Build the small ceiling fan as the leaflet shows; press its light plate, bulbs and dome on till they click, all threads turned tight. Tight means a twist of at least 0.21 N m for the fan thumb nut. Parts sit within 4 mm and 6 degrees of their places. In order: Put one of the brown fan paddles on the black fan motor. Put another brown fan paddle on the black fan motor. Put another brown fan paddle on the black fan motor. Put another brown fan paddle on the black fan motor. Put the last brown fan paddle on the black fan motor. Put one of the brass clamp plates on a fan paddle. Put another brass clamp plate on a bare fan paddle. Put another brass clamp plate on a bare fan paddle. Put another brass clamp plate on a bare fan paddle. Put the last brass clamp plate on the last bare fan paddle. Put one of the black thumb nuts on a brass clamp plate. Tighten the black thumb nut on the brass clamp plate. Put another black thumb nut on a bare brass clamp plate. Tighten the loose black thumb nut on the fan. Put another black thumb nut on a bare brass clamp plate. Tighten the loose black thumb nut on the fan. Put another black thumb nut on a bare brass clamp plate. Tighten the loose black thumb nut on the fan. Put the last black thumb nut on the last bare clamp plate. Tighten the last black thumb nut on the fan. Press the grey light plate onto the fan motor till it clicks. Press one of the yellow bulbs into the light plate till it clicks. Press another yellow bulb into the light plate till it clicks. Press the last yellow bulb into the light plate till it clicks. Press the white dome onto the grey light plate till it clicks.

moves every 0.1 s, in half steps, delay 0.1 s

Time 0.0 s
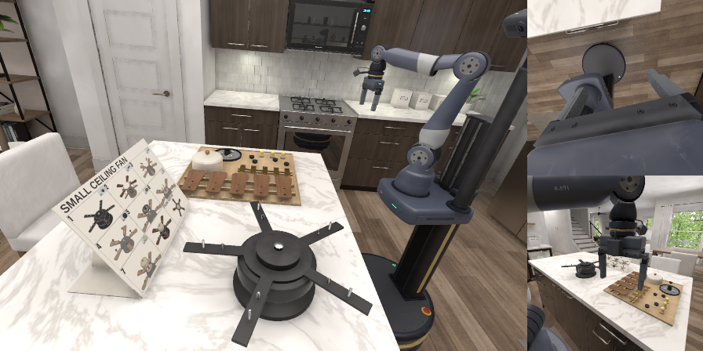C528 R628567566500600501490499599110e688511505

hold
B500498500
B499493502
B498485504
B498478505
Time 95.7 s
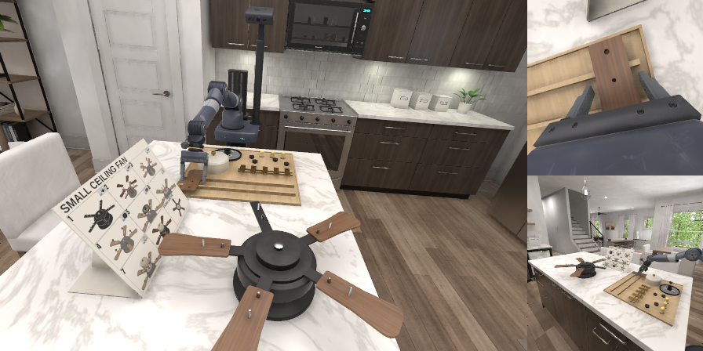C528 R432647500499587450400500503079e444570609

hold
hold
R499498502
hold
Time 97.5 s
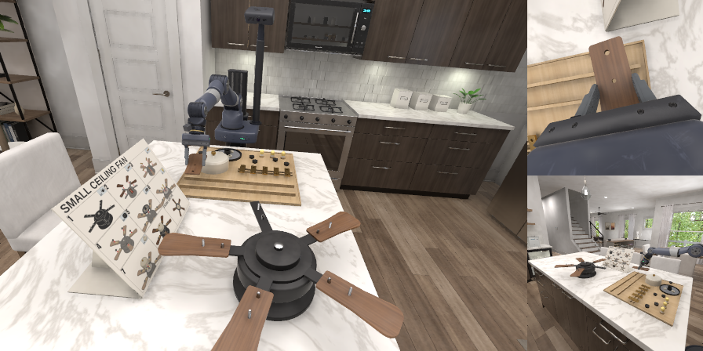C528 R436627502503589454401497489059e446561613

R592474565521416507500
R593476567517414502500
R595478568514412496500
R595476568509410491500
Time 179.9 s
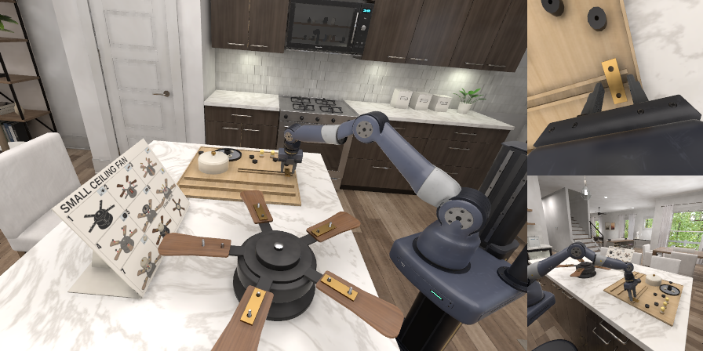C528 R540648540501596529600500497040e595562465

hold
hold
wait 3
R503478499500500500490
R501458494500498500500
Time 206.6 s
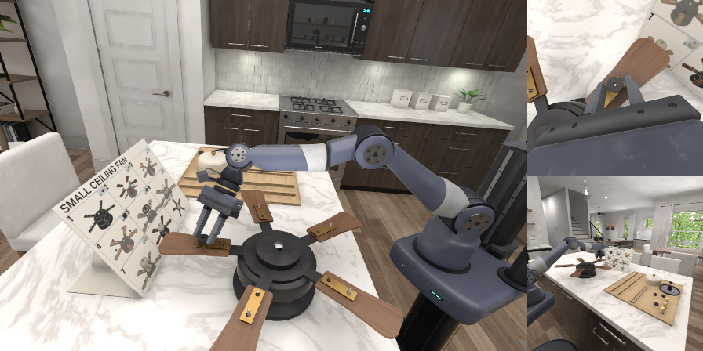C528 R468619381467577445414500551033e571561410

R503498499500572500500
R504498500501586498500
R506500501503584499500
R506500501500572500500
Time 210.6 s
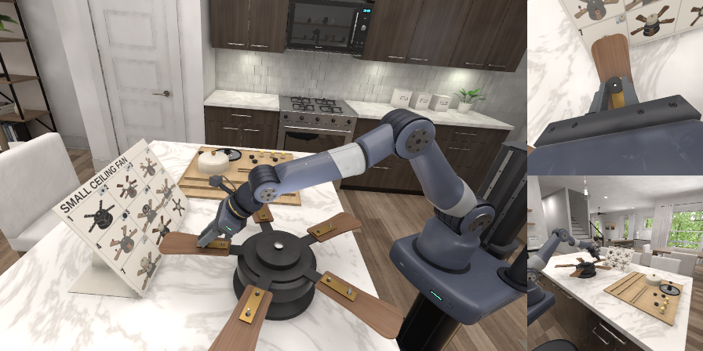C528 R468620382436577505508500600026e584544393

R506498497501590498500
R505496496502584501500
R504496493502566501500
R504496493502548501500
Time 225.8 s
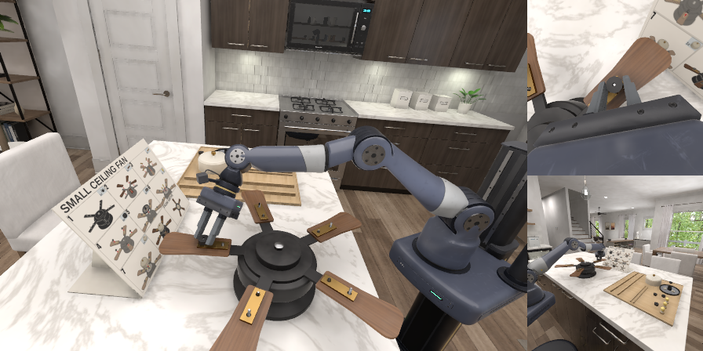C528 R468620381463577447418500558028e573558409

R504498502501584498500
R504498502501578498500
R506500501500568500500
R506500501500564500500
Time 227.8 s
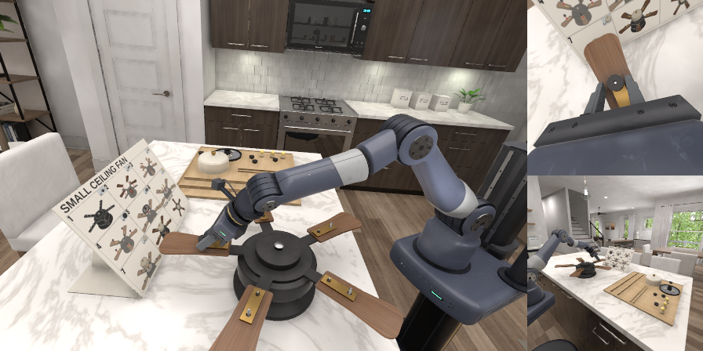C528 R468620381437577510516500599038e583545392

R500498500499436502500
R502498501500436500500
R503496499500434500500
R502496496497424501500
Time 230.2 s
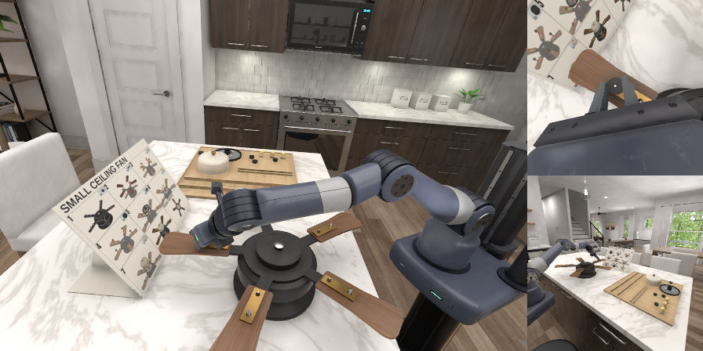C528 R468620383458577549576500566026e573567380

hold
R504498493500500500500
hold
hold
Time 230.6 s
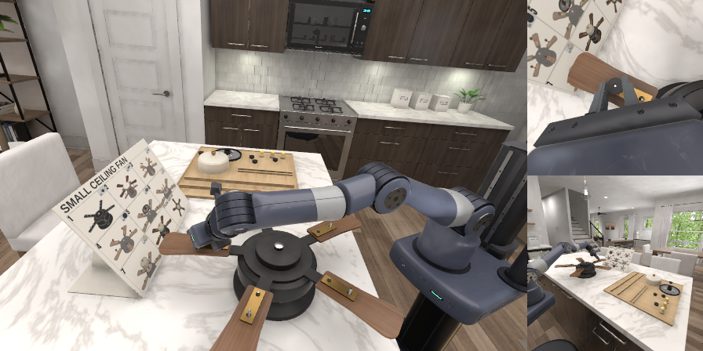C528 R468620382461577551579500561026e572571379

R504498493500478500511
R504498493500458500500
R505498498499442502500
R502500501497424501500
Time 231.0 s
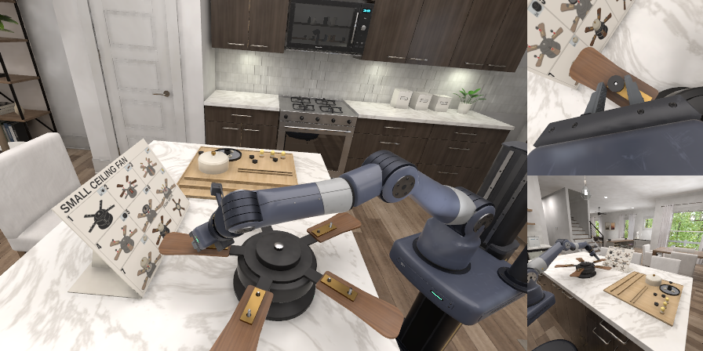C528 R468620381454577544569499573037e575562381

R504498500498416499500
R504496500498422499500
R503498499498430499500
R500498500499436502500
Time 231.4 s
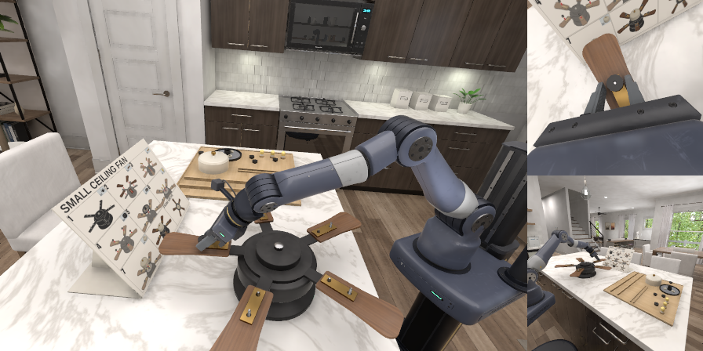C528 R468620381437577512518500598037e583545391

R502498501499438502500
R502496501500438500500
R503498499500434500500
R501498498497426501500
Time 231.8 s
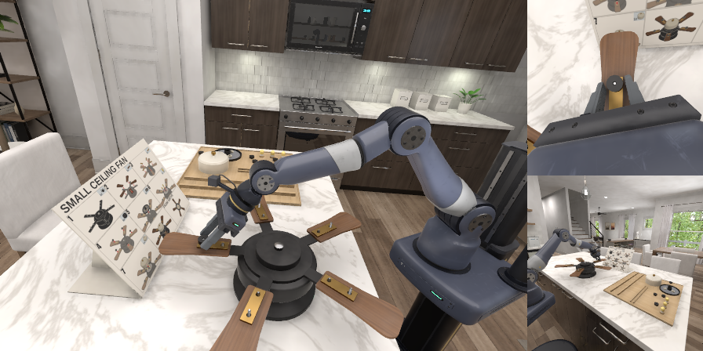C528 R468620381439577482472500596037e583544400

R501496498497418501500
R501496498499418502500
R501496498499428502481
R503498499500472500500
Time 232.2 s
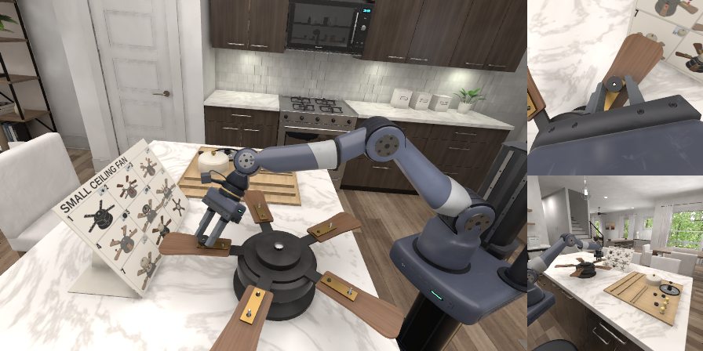C528 R468620381458577452424500565037e575554408

R504500500500526500500
R502498501500566500500
R504500502500584500500
R504500502503584499500
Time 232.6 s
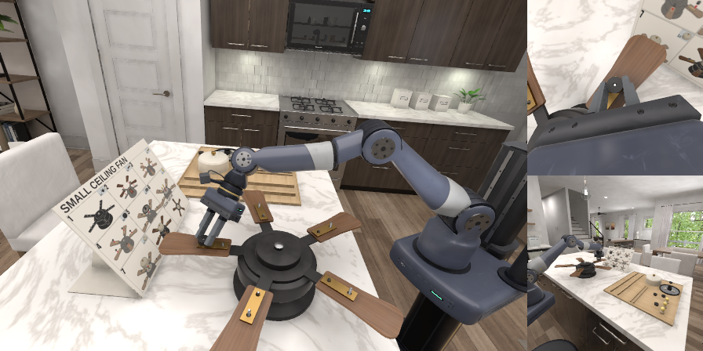C528 R468620381454577455430500571028e577552407

R505500503501574498500
R506500501500564500500
R506500501500562500500
R504500500500562500500
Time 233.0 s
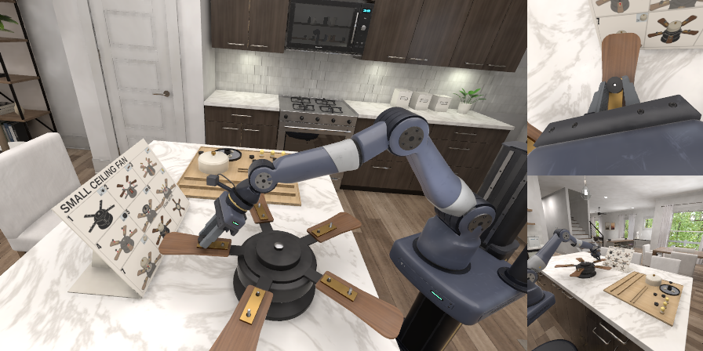C528 R468620381437577487479500598028e583544398

R504500500500564500500
R505500498500568500500
R504500497501582498500
R504500497501588498500
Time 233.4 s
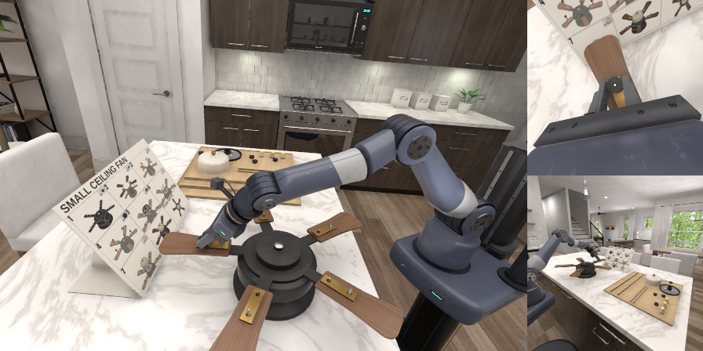C528 R468620382438577518528500596028e582547390

R502498496502574501500
R500498496501556503510
R501498494501524503500
R502500496502482501500
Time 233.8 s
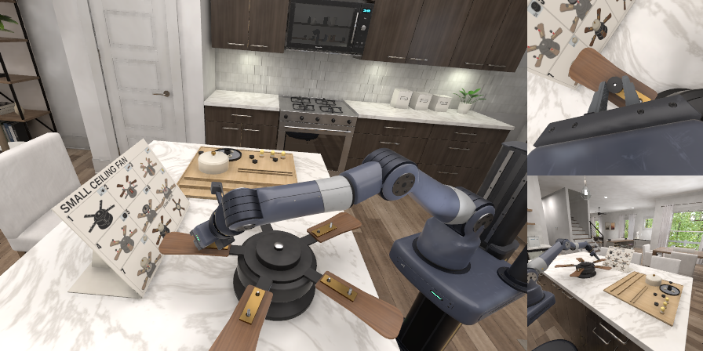C528 R468620382458577547574500567032e573566380

R504496502500452500500
R503496504499430502500
R504500502497418501500
R504498500497420501500
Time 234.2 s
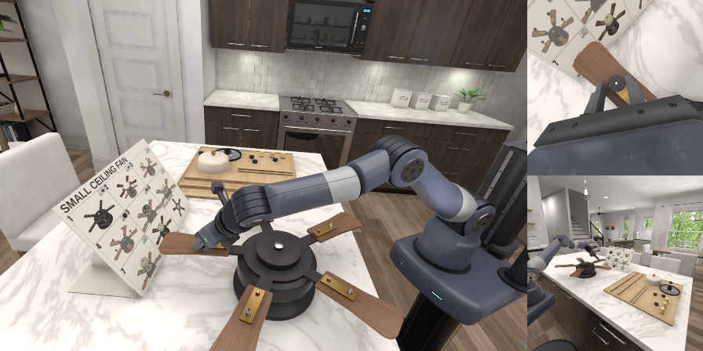C528 R468620381445577534552499586038e579553385

R503498499498428499500
R501498498500432500500
R500498500500436500500
R502498501500436500500
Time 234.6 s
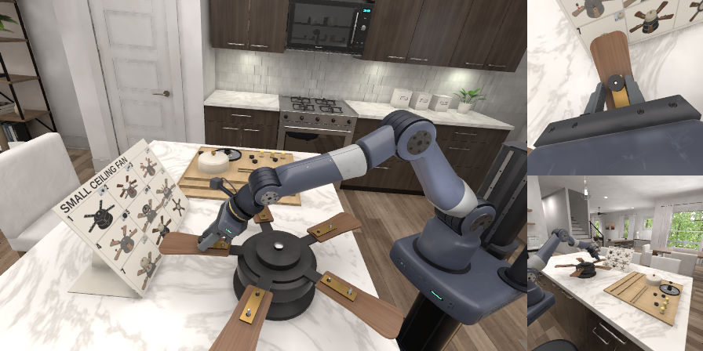C528 R468620381436577499499500600038e584544395

R503498499497436501500
R501496498497430501500
R501496498499422502500
R501498498499422502500
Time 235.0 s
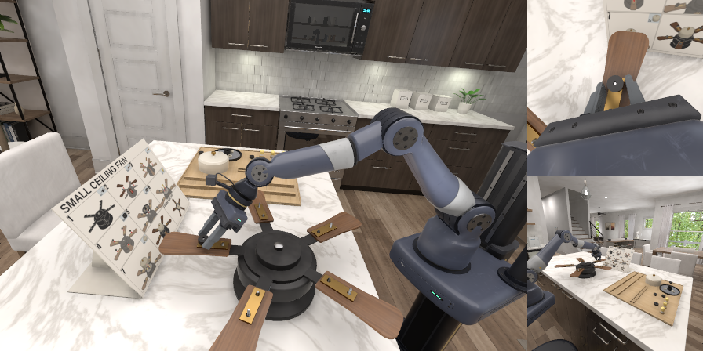C528 R468620381444577469452500588038e581546403

R503498499499428502500
R503498499500462500480
R503498499500514500500
R505498498500556500500
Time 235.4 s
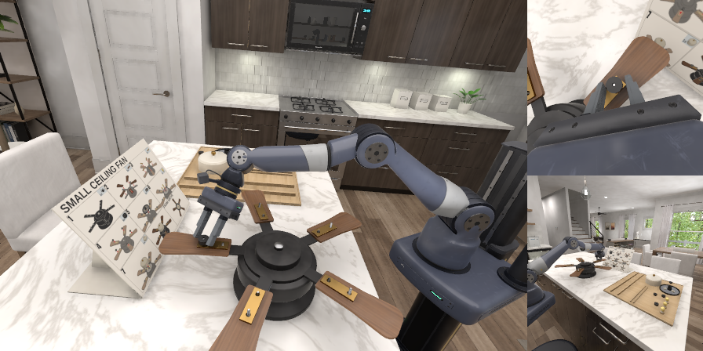C528 R468621381463577448418500557033e573558409

R504498502500578500500
R506498501501580498500
R506500501501574498500
R506500501500566500500
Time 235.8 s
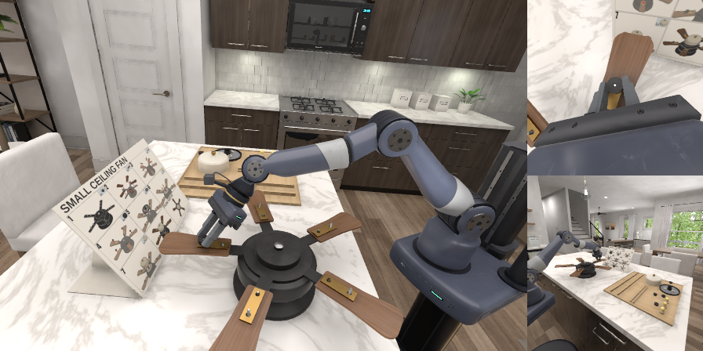C528 R468620381443577472456500590027e581546402

R507500499500564500500
R507500499500562500500
R507498499500564500500
R506498497500566500500
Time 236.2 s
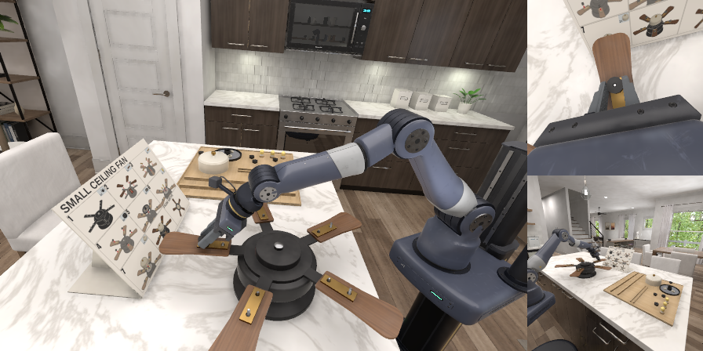C528 R468620382436577502503499600027e584544394

R506498497498580499500
R505498496500586500500
R502498496499574502500
R500496496501558503511
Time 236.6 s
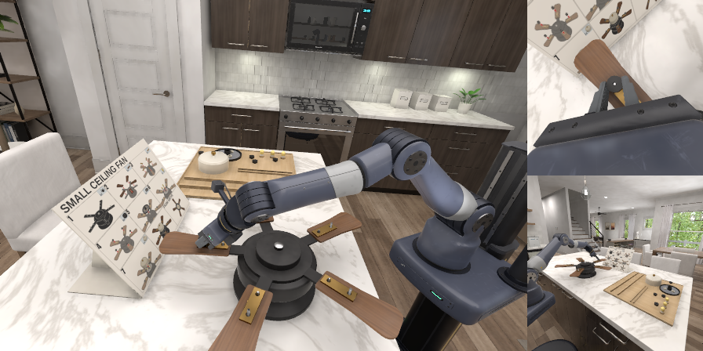C528 R468620382448577537557499582026e578555384

R500496496501526503500
R501500498499482502500
R503496504497454501500
R504498502497430501500
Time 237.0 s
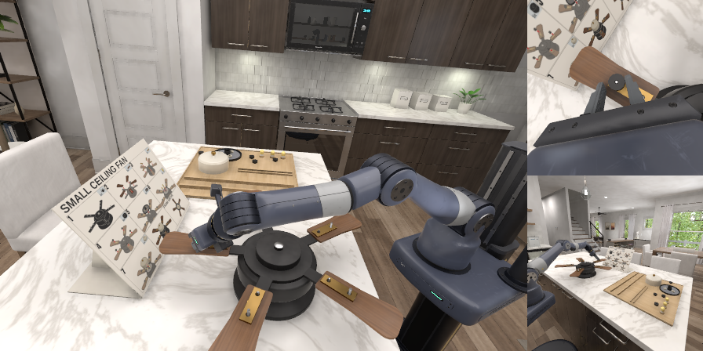C528 R468621381455577546571499570037e575563381

R501500498499416502500
R503498499499420502500
R503498499498430499500
R503498499498434499500
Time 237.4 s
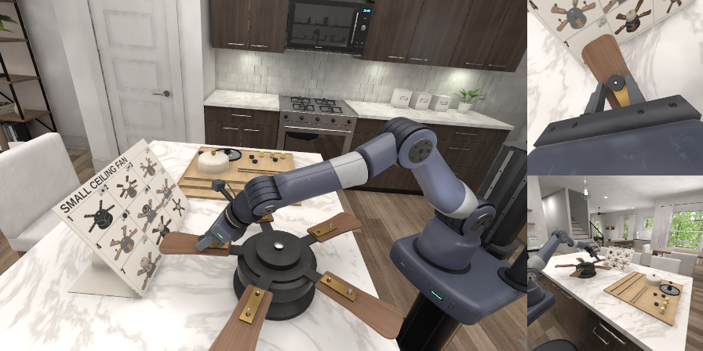C528 R468620381438577515523500597037e583546390

R502498501500434500500
R500498500500436500500
R501498498498436499500
R501498498497430501500
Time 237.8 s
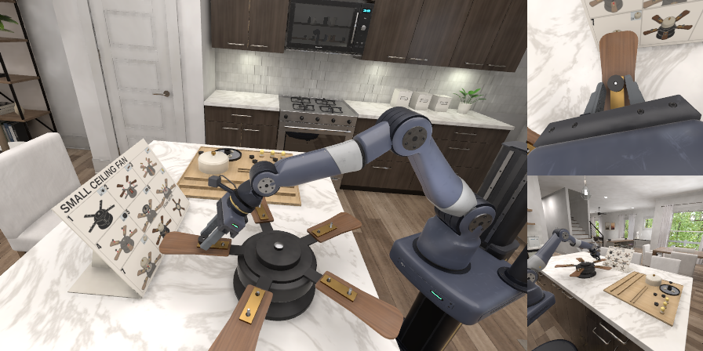C528 R468620381438577485476500597037e583544399

R501496498499422502500
R503496499499422502500
R503496499497428501500
R503498499499460502481
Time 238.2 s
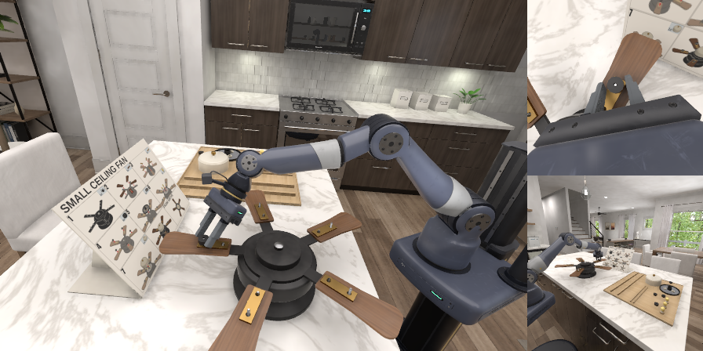C528 R468620381455577455429500571037e577552407

R503500499500514500500
R505498498500556500500
R504498500500576500500
R506498501501580498500
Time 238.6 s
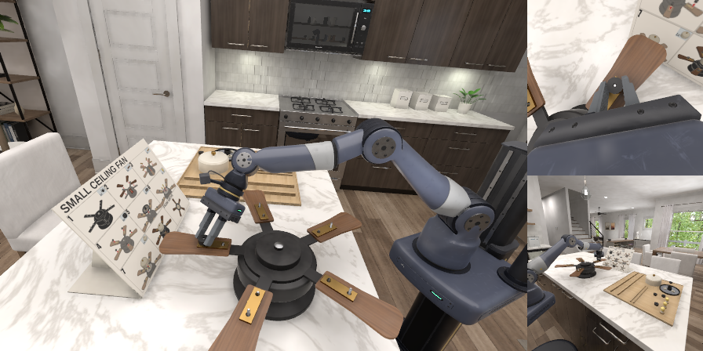C528 R468621381454577456431500572026e577551407

R506500501501574498500
R507500499501566498500
R509500500501564498490
R508500498501564498500
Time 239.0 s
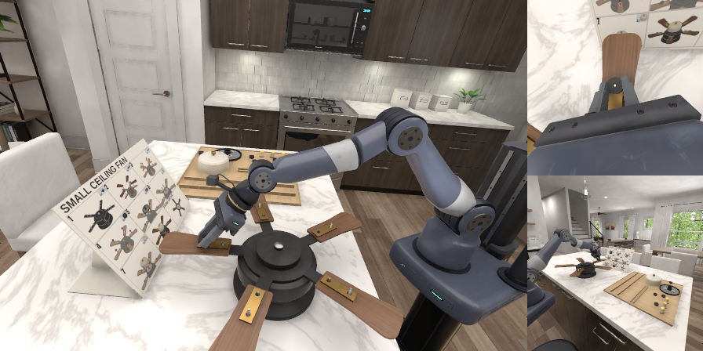C528 R467620382437577487479500598026e583544398

R508500498501564498500
R508498498501566498500
R506498497501578498500
R506498497501588498500
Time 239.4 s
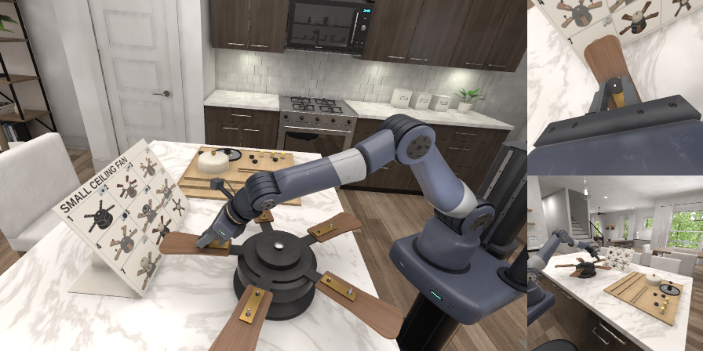C528 R468620382438577517527500596026e582547390

R506498494502574501500
R504496493502558501500
R504496493500538500500
R504496493500516500500
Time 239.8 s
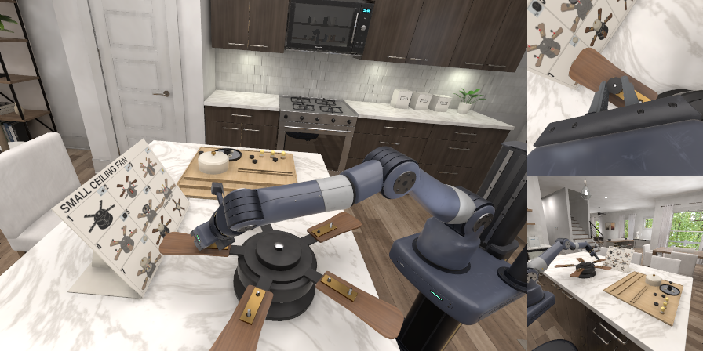C528 R468621382457577547574500567026e574565380

hold
hold
R503496495500480500511
R503498495500458500500
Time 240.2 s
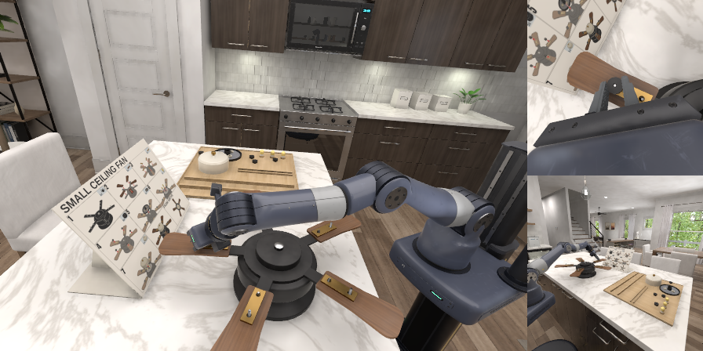C528 R468621382461577550579500562026e572571379

R504498500500440500500
R504500502500422500500
R504498500497418501500
R504498502497424501500
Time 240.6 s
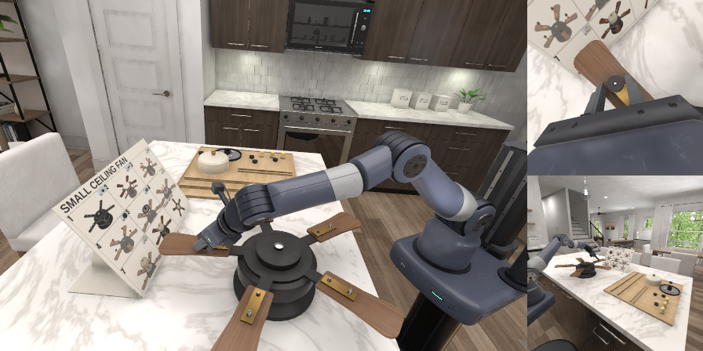C528 R468621381443577530545499589037e580551386

R502498501498432499500
R500498500500436500500
R500496500500436500500
R502498501500436500500
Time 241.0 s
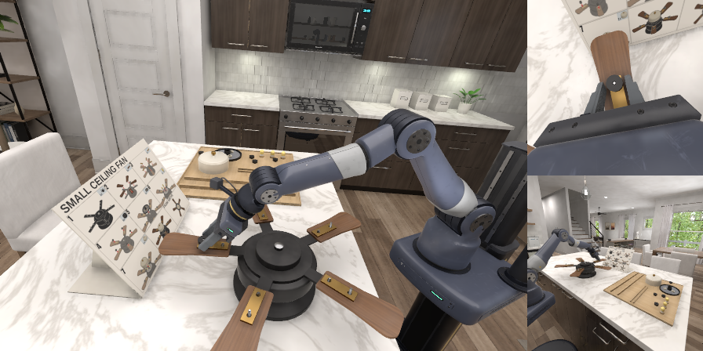C528 R468621381436577496494500600037e584543395

R503498499498432499500
R501496498497426501500
R501496498499422502500
R501496498499424502500
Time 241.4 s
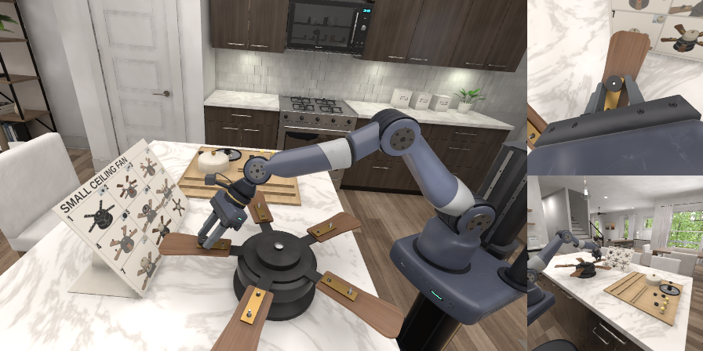C528 R468621381446577466447500585037e580547404

R503496499497436501481
R503498499499480502500
R504500500500530500500
R502498501502566501500
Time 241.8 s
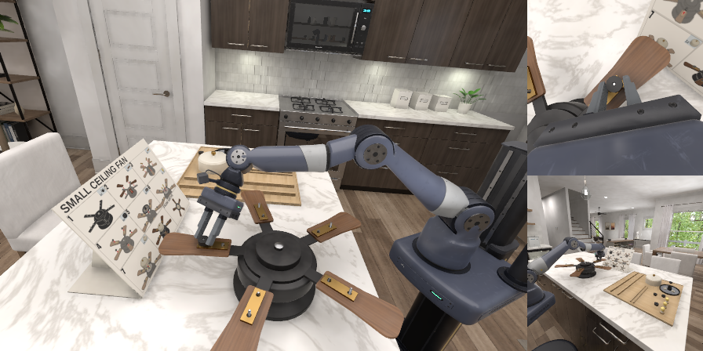C528 R468621381463577447418500558028e573557409

R504500502501580498500
R504500502500576500500
R504500502500566500500
R504498502500540500500
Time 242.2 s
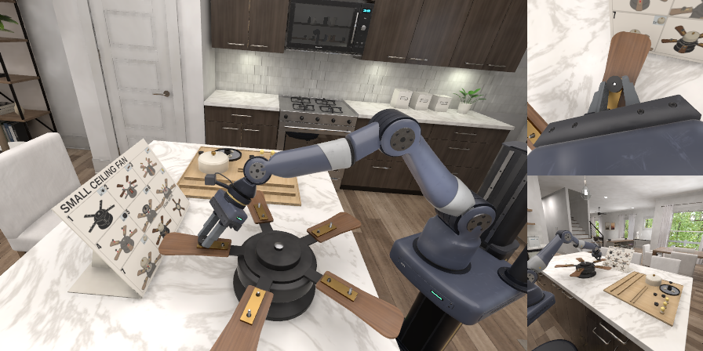C528 R468620381442577473459500591027e582545402

R504498500500516500500
hold
hold
hold
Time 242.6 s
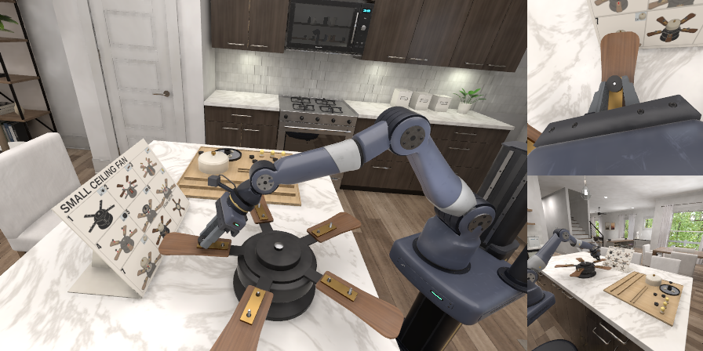C528 R468620381438577484476500597027e583543399

hold
R504500502501526498500
R504500502501552498500
R502500501500562500500
R500500500500566500500
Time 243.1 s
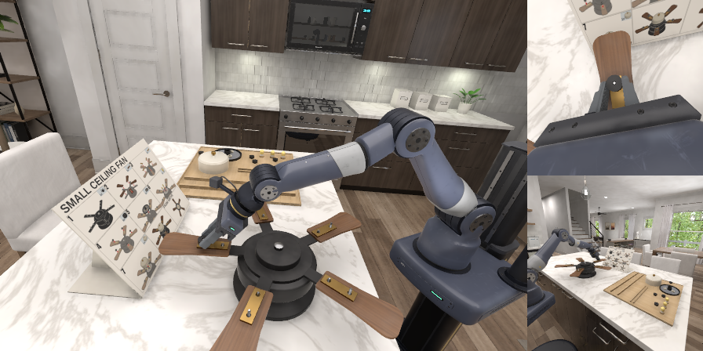C528 R468620381436577500500500600026e584543395

R500500500500556500500
R500500500499528502500
hold
R502498501
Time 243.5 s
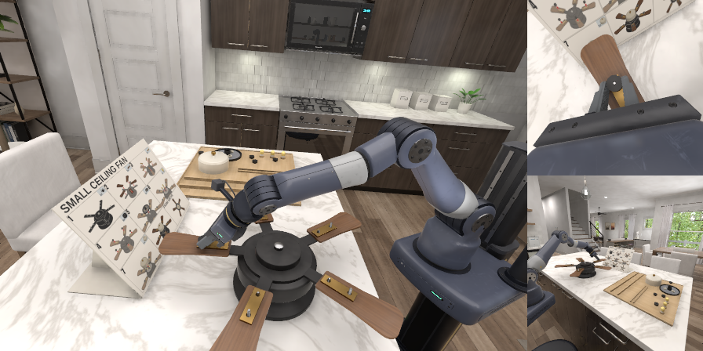C528 R468620381439577519530499596026e582547389

hold
R502498501499504502512
hold
hold
R502498501
